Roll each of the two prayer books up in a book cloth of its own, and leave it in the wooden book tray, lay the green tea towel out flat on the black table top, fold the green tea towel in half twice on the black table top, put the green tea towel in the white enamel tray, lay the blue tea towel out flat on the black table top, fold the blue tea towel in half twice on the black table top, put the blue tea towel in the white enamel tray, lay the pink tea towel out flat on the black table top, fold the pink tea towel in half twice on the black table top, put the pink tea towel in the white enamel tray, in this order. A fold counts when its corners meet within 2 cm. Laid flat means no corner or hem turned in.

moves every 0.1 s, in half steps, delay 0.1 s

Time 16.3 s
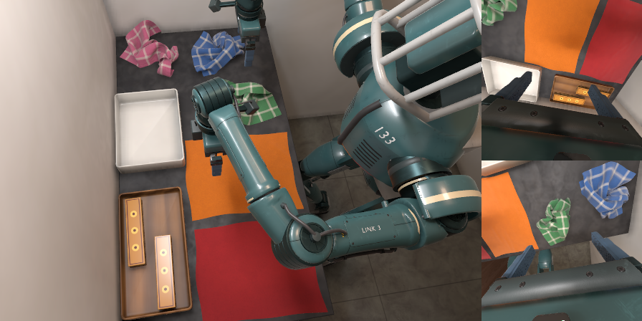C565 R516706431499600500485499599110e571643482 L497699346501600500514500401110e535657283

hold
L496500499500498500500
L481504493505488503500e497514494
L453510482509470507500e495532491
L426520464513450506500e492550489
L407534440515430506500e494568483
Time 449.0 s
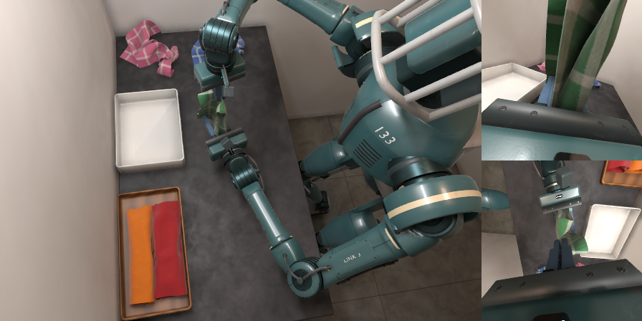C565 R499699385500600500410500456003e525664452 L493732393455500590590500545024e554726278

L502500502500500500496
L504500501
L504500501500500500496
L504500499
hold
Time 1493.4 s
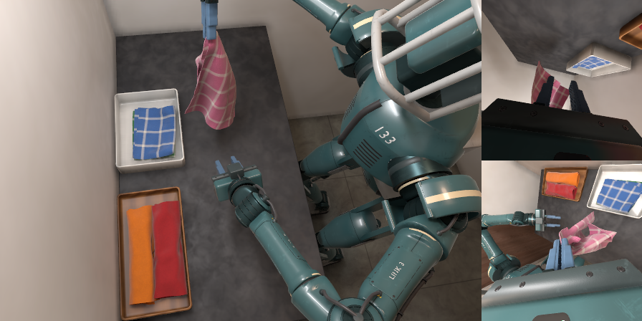C565 R494655394501581442445549568002e530665461 L504722350474558577405500468031e554660248

hold
hold
hold
hold
hold
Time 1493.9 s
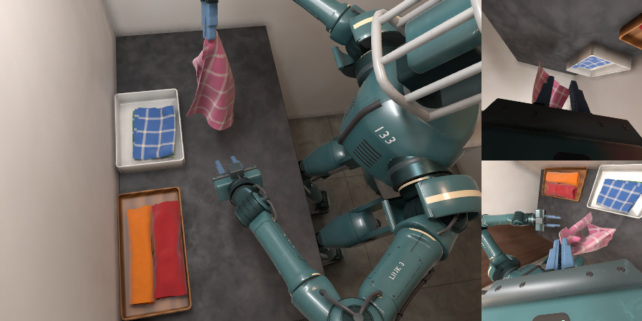C565 R494655394501581442445549568002e530665461 L504722350474558577405500468031e554660248

hold
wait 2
R500500500500496502500 L498498500
R500500498499492506500 L498498502502500500500
R500500498499490508500 L499498504502502500500
R502500498501488508500 L501498504502502502500
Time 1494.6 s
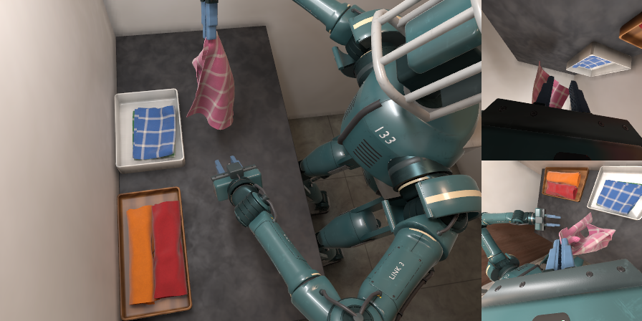C565 R494655393501581442440547565002e530666461 L504721350474557578405500469031e554661248

R501500496501486508500 L499496504504502501500
R501500496499486510500 L498496502
R501500496500484512500e500498500 L498496502504502499500
R501500496500482512500 L499494506504504501500
R501500496500480512500e502492502 L499496506504504501500
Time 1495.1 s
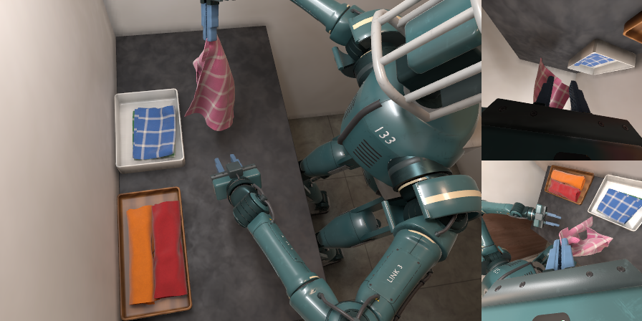C565 R494655392501581442427540555002e529666460 L504720351476554581404501471031e554665247

R501500496500480512500e507488507 L499496506504502501500
R501498496500480514500 L499494506504502501500
R501500496500480514500 L499494506504502501500
R501500494500478514500 L499496506504504501500
R501500494500476514500 L499494506504504501500
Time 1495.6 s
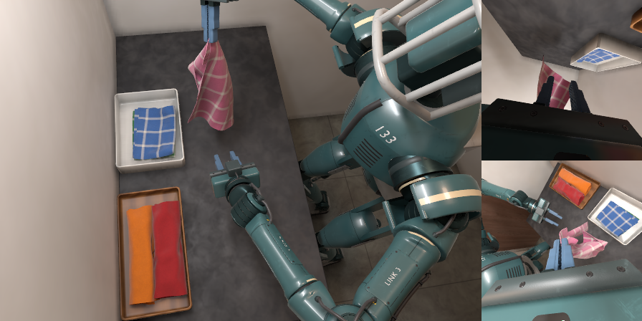C565 R494655391502582442413530539002e529665460 L503719353477550583404500473031e554669246

R501500494500478516500 L499494506504504501500
R501500494498478516500 L499494506506502501500
R501500494498478514500 L499494506506502501500
R501500494500476514500 L499494506504504499500
R501500496500478514500 L499494506504504501500
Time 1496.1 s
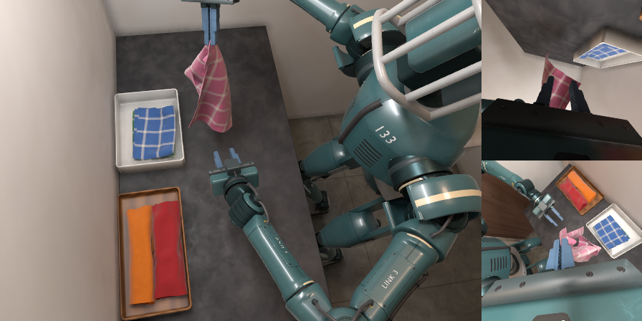C565 R495655389502581442404518522002e528666458 L503717355479547586403501476031e554673246

R501500496500478514500 L499494506504502501500
R501500494500478514500e500496498 L499496506504502501500
R501500494500480514500 L499496506506502501500
R501498496498480514500e507488507 L499494506506502501500
R501500496498480514500 L501494506504502501500
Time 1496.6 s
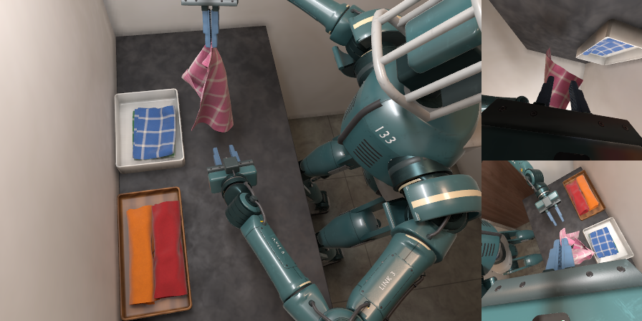C565 R495655388503582442400505502002e528664458 L503716356481542589402501478031e554677246

R501500496500482512500 L501496506502504502500
R501500496499484510500 L499498504504504499500
R501500496499486510500 L499496504504502499500
R502500498499486510500 L499496504502500502500
R502500498499488508500 L501496504502502502500
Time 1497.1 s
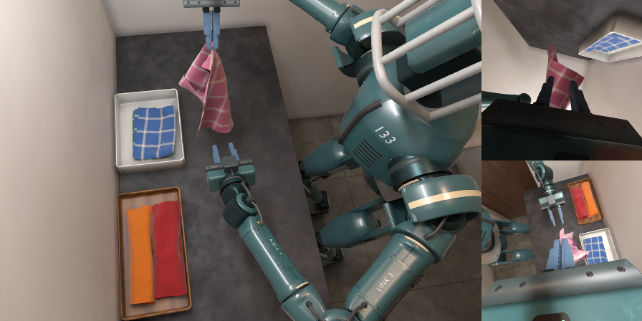C565 R495655387503581442402492484002e528665458 L502714358482539590402500481031e554680246

R499500496501490506500 L501498504
R499500496501490506500 L498498502502500500500
R500500498501492504500 L500498502502500502500
hold
L500500500
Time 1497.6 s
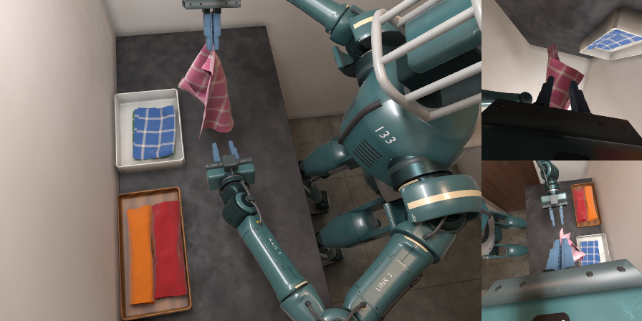C565 R495655386504582443403488477002e527665457 L502714358483537591402500482031e554681247

hold
hold
hold
hold
hold
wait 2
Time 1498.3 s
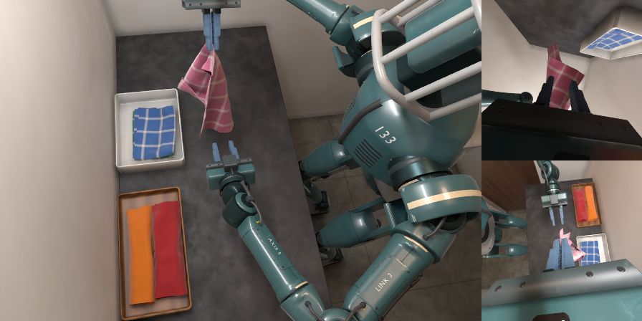C565 R495655386504582443403489477002e527665457 L502714358483537591402500482031e554681247

hold
hold
hold
hold
hold
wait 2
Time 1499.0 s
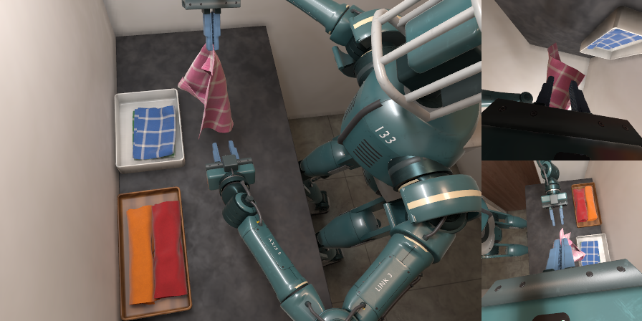C565 R495655386504582443403489477002e527665457 L502714358483537591402500482031e554681247

hold
L496500501500502500500
L490500501502506498500
L484500500502508498500
L480502499500508500500
L478502501500510500500
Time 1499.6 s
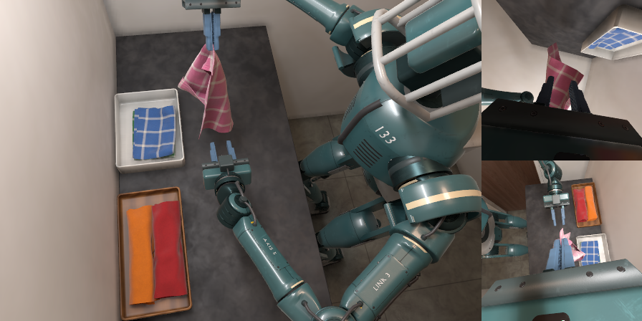C565 R495655386504582443403489477002e527665457 L499714358488537592401501487031e552685249

L478500501502510500500
L476502499502510500500
L476502499502512500500
L476500501502512500500
L478500503502512500500
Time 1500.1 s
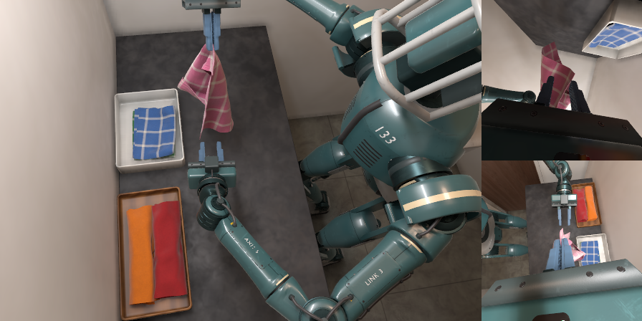C565 R495655386504582443403488477002e527665457 L493714359497536593400501497031e548689255

L480500503502512502500
L482502502504510501500
L486502504504508499500
L491502505502508500500
L493502505502508500500
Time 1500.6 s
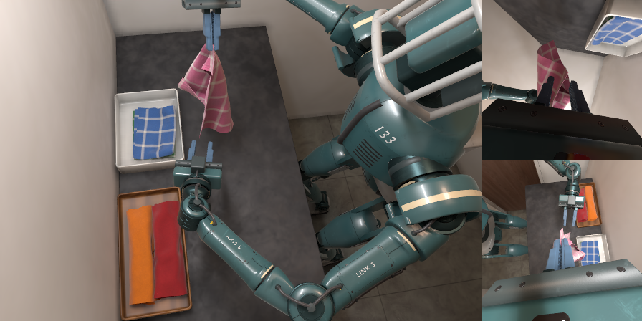C565 R495655386504582443403489477002e527665457 L489715359506533594400501506031e544692261

L495502507502508500500
L495504509502508500500
L495504511500508500500
L496504513500508500500
L495504511500508500497
